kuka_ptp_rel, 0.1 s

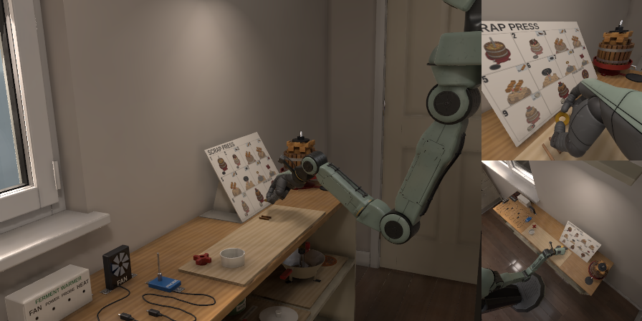R joints -10 14 111 -9 -75 63, 704 118 864, 40 47 -79, 76 -65 -1, 12, tips 23 34 129, 24 77 131, 8 52 81, -13 50 71. Torso joints 542. Camera -533 1279 1408, 75 -63 -22, -65 -76 -4

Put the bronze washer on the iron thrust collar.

PTP_REL {A1 2.37, A2 1.76, A3 -0.26, A4 2.09, A5 -1.26, A6 -2.21}
GRIP(9.7)
